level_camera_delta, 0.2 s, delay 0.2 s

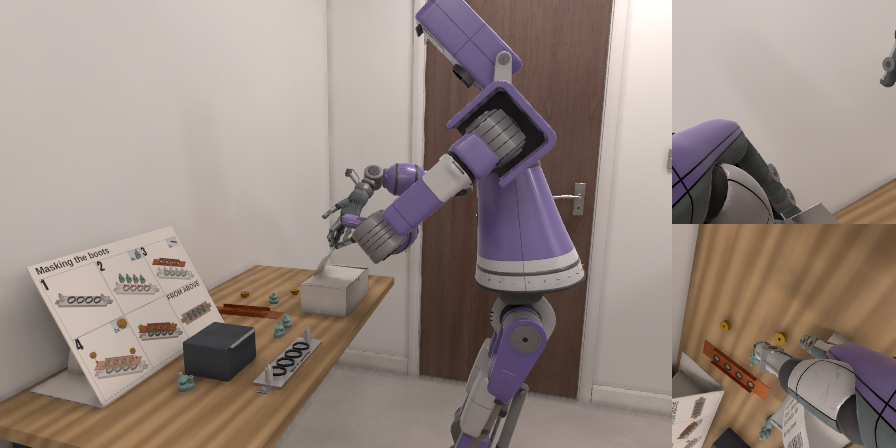R 0 255 1521, -46 -3 -89, -24 97 9, 49, tips 69 87 87, 34 146 93, 6 157 97, -23 148 93. L -4 328 1394, -63 74 24, 71 67 -21, 0, tips 15 -38 124, 21 -49 125, 4 -51 124, -12 -51 121. Base. Camera 511, 0 19 98, 100 1 0

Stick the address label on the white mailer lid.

R489509452500500500499t500500499i500500500m500500500r500500499 L524530491t501491497i499507497m500503499 B500500500
